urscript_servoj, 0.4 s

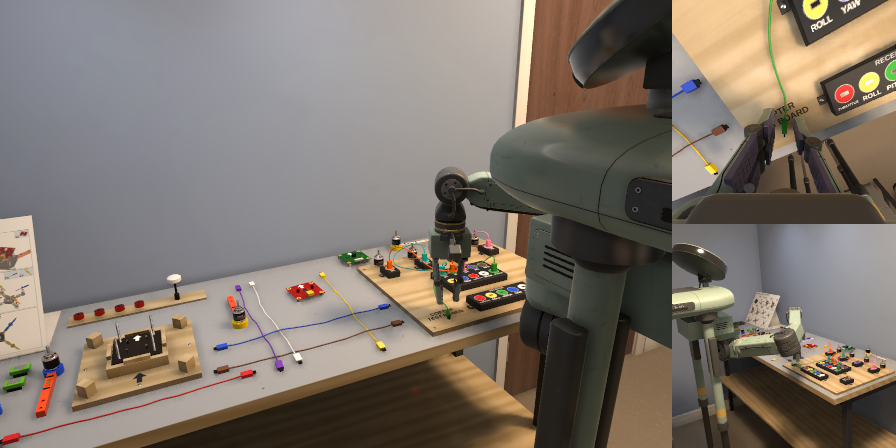R joints 73 100 -75 127 -73 96 -97, 589 -53 62, 0 0 -100, -47 -88 0, 24. Torso joints 591. Base. Camera -175 512 539, 88 -35 -31, -39 -92 -5
servoj([1.2811, 1.7384, -1.3021, 2.2108, -1.2721, 1.6800, -1.6853])
rq_move(203)
set_torso([0.591])
set_base([0.000, 0.000, 0.0000])

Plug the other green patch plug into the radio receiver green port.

servoj([1.2881, 1.7072, -1.3571, 2.2445, -1.3274, 1.6481, -1.6737])
rq_move(175)
set_base([0.000, 0.000, -0.0002])
